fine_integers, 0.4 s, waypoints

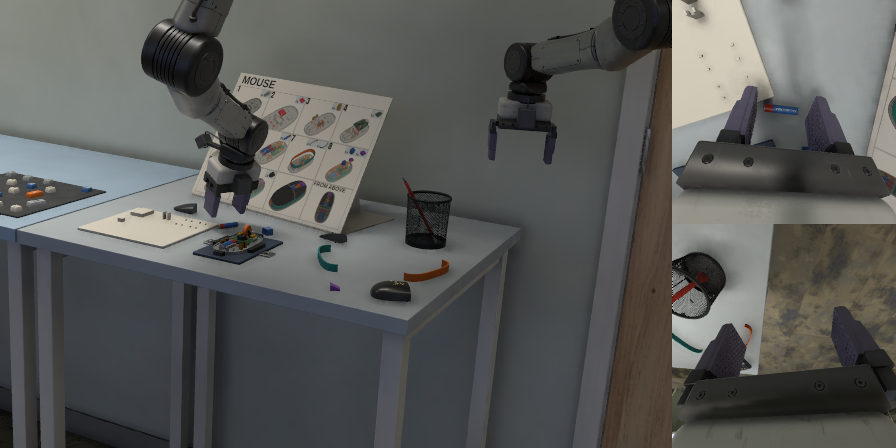R 54 -265 197, 0 0 -100, -43 -90 0, 94. L 321 232 43, 33 9 -94, 26 -97 0, 53. Base. Camera -1479 734 542, 89 -37 -27, -36 -93 6
5441,-26485,19713,30583,-6982,-16,9400,32098,23212,4342,-30262,-4040,-5304,5350,0,0,0

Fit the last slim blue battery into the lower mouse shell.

5439,-26490,19721,30586,-6983,-18,9400,32172,23178,2612,-30260,-3938,-5330,5350,-6,-4,0
